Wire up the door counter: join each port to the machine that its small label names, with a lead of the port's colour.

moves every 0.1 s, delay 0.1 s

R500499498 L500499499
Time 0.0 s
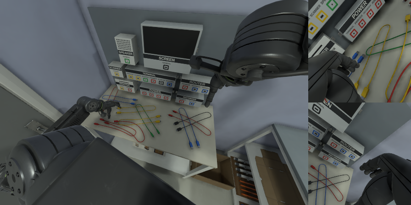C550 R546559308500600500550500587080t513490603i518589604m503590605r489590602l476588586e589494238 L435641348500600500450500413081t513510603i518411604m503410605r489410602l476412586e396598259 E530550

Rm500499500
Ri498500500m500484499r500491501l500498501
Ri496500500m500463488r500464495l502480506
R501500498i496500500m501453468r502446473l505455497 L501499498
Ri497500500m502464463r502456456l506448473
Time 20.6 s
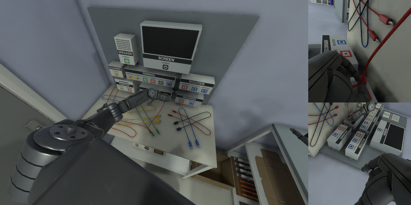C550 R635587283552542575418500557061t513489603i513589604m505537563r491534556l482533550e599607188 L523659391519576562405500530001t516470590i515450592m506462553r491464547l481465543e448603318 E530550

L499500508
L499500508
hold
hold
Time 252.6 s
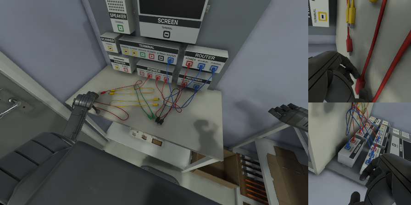C552 R624585305539542582410500543013t515522590i515557591m506536562r492534555l482533550e617581190 L396636357438576516474500403011t515477590i515444591m505464562r492467556l482467550e409615256 E521552

Li499500501
hold
Lt500497501i500502501
Lt500495500i500505500
hold
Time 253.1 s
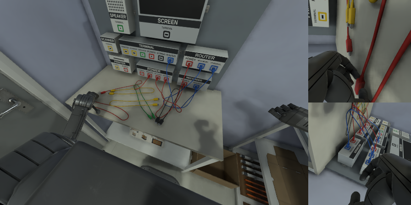C552 R624585305539542582410500543013t515522590i515557591m506536562r492534555l482533550e617581190 L396636357438576516474500403009t514476591i514445592m505464562r492467556l482467550e409615256 E521552

L499501499i501505500
Li501505500
Lt500499500
Lt500502500i500501500
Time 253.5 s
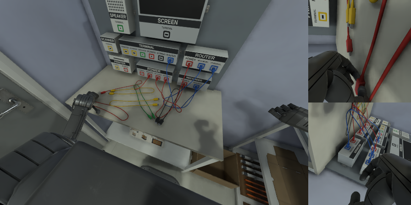C552 R624585305539542582410500543013t515522590i515557591m506536562r492534555l482533550e617581190 L396636357438576516474500403003t514473590i515450592m505464562r492467556l482467550e409615256 E521552

Lt502491495i502510494m500500499r500499499l500500499
Lt503480488i504519487m500500497r500500497l500500498
Lt504474482i505523481l501500498
Lt504475483m500500497l501500498
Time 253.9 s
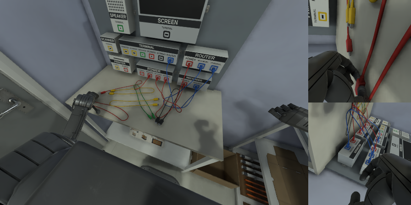C552 R624585305539542582410500543013t515522590i515557591m506536562r492534555l482533550e617581190 L396636357438576516474500403002t514472590i516452591m506463560r492466554l482467549e409615256 E521552

Lt504474482m500500497r500500498l501499498
Li505524481r500500498
Li505524480m500500497r500500498l500500498
hold
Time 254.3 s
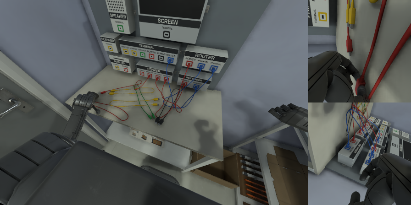C552 R624585305539542582410500543013t515522590i515557591m506536562r492534555l482533550e617581190 L396636357438576516474500403001t514471590i516451592m506463557r492467552l483466547e409615256 E521552

Lt505474480i506525479m500500498r500500498l500500498
L499499500m500500498r500500498
L500489501500501500500
L503475502500503500500m500499498r500499498l500499498
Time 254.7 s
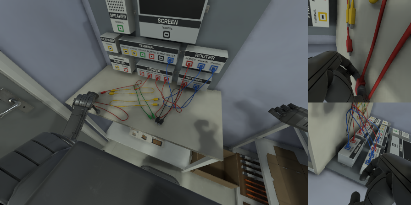C552 R624585305539542582410500543013t515522590i515557591m506536562r492534555l482533550e617581190 L396636357438577516474500403001t514471590i515451592m506463554r492467549l482466545e409615256 E521552

L513463507500510500500t504477484i505523483
L523458513500518500500t503481488i504520487m500499498r500499498
L533458517500525500500t502485492i503516491l500499499
L539461519500528500500t503484490i504517489r499499499
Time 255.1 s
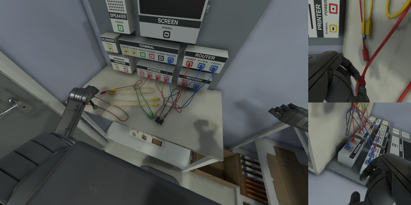C552 R624585305539542582410500543013t515522590i515557591m506536562r492534555l482533550e618581190 L402624361440576525461499408002t514471591i516452593m506462552r492466547l482465543e405611259 E521552

L545468519500529499500t503481488i504519486
L550477519500530499500t504478485i505521484m500500501r499498500
L554487518500529499500t504476483i505522481
L557494516501529499500t505474481i506524479r500499500
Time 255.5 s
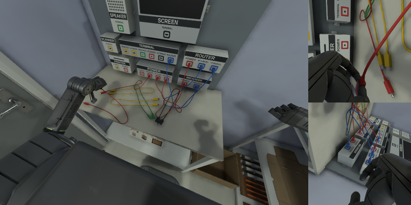C552 R624585305539542582410500543013t515522590i515557591m506536562r492534555l482533550e618581190 L418614368452576543432499427002t514472591i515452593m506462552r491464547l482464542e398604267 E521552

L558498515501528499500t505473479i506525477
L558499515501528499500e504491529
L558499516500528499500e508492533
L558500516500528499500e513494535
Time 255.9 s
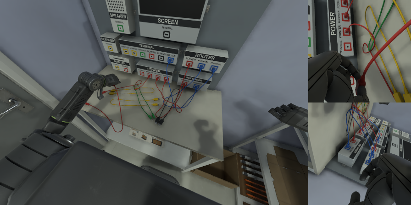C552 R624585305539542582410500543013t515522590i515557591m506536562r492534555l482533550e617581190 L439613374469576557412499453002t514471591i516452593m506462553r491464547l482464542e397599277 E521552

L557501518500529499500e518495537
L555503522500529499500e524497539
L549506529500530499500e532499542
L542510537501530499500
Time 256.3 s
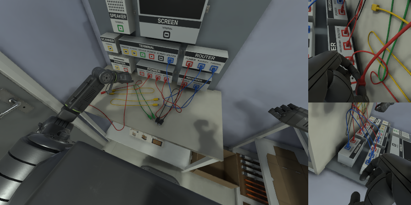C552 R624586305539542582410500543013t515522590i515557591m506536562r492534555l482533550e617581189 L459614382490577563401499485002t514471591i516452593m506462553r491464547l482464542e403597289 E521552

L533514544501530499500
L526517548501528499500
L520515543501524499500
L515512533501519499500
